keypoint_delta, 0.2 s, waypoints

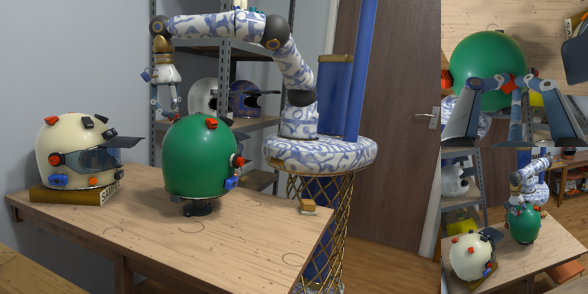R -155 108 960, 10 99 1, -51 4 86, 15, tips 0 -18 145, 7 5 142, -15 14 146. Base. Camera 429, 1 21 98, 100 -5 0

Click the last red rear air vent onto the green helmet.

R496496504493501512508500487t500508497i497500498m509487494
